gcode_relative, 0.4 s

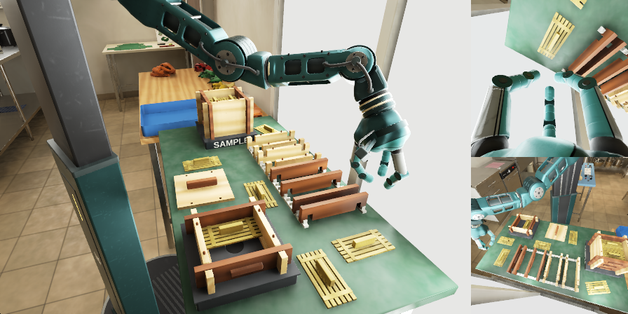R 311 -603 209, 21 -10 -97, 43 90 0, 25, tips 0 -27 152, 15 9 153, -15 9 152. Base. Camera -263 -769 562, 58 64 -50, 73 -68 -2

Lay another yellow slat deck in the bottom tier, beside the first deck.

G91 G1 X0.2 Y-0.7 Z-14.2 A0.0 B0.0 C0.0 S25.1
